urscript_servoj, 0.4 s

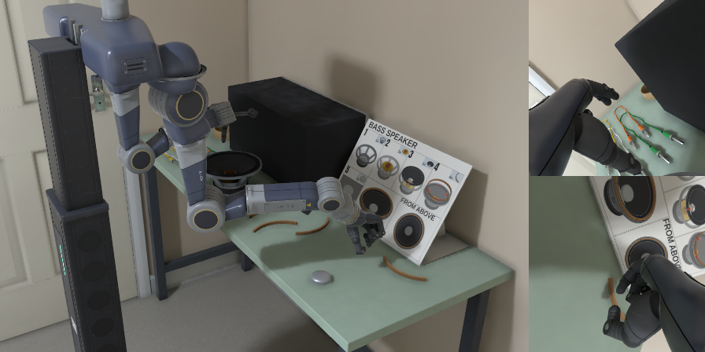R joints -4 15 32 79 13 -54 -66, 536 -347 55, 16 -35 -92, 91 41 0, 9, tips 17 29 106, 18 63 108, 6 44 74, -10 40 65, -21 40 59. L joints 6 10 -5 90 -63 -74 73, 491 403 169, 18 48 -86, -30 -81 -51, 94, tips 15 8 124, 24 -101 125, 6 -101 125, -10 -40 66, -22 -39 59. Torso joints 699. Base. Camera -394 -1362 930, 46 77 -44, 86 -52 0
servoj([-0.0732, 0.2582, 0.5618, 1.3814, 0.2231, -0.9404, -1.1519]) # right
rq_move(231) # right
set_thumb([0.017, 0.029, 0.106]) # right
set_index([0.018, 0.063, 0.108]) # right
set_middle([0.006, 0.044, 0.074]) # right
set_ring([-0.010, 0.040, 0.065]) # right
set_little([-0.021, 0.040, 0.059]) # right
servoj([0.0982, 0.1701, -0.0829, 1.5697, -1.0927, -1.2958, 1.2679]) # left
rq_move(6) # left
set_thumb([0.015, 0.008, 0.124]) # left
set_index([0.024, -0.101, 0.125]) # left
set_middle([0.006, -0.101, 0.125]) # left
set_ring([-0.010, -0.040, 0.066]) # left
set_little([-0.022, -0.039, 0.059]) # left
set_torso([0.699])
set_base([0.000, 0.000, 0.0000])

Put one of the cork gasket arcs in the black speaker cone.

servoj([-0.0084, 0.4458, 0.6069, 1.1055, -0.0386, -0.7562, -0.9399]) # right
rq_move(233) # right
set_thumb([0.017, 0.030, 0.105]) # right
set_index([0.017, 0.064, 0.108]) # right
set_middle([0.006, 0.044, 0.075]) # right
set_ring([-0.010, 0.040, 0.066]) # right
servoj([0.0984, 0.1688, -0.0828, 1.5716, -1.0928, -1.2958, 1.2677]) # left
rq_move(7) # left
set_ring([-0.010, -0.040, 0.065]) # left
set_little([-0.021, -0.039, 0.059]) # left
set_base([0.000, 0.000, 0.0001])
